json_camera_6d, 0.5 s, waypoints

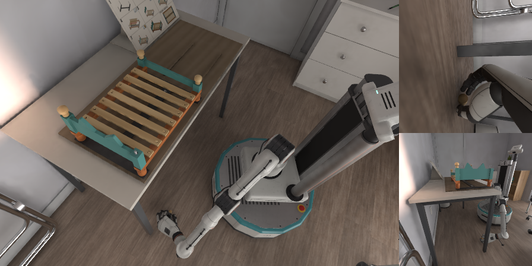R -202 544 1529, 5 -30 95, -95 -29 -5, 40, tips 21 36 176, 34 96 178, 9 97 178, -14 57 94, -30 55 84. Base. Camera 1617, 8 -53 -84
{"arm": {"position": [-0.202, 0.544, 1.529], "rotation": [-0.295, 0.908, 0.298, -0.954, -0.295, -0.047], "gripper": 0.040, "thumb": [0.021, 0.036, 0.176], "index": [0.034, 0.096, 0.178], "middle": [0.009, 0.097, 0.178], "ring": [-0.014, 0.057, 0.094], "little": [-0.030, 0.055, 0.084]}, "base": [0.000, 0.000, 0.000]}

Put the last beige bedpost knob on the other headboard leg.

{"arm": {"position": [-0.202, 0.544, 1.529], "rotation": [-0.294, 0.909, 0.297, -0.955, -0.293, -0.048], "gripper": 0.031, "thumb": [0.021, 0.041, 0.176], "index": [0.033, 0.092, 0.178], "middle": [0.009, 0.093, 0.178], "ring": [-0.014, 0.057, 0.094], "little": [-0.030, 0.056, 0.084]}, "base": [0.000, 0.001, 0.000]}
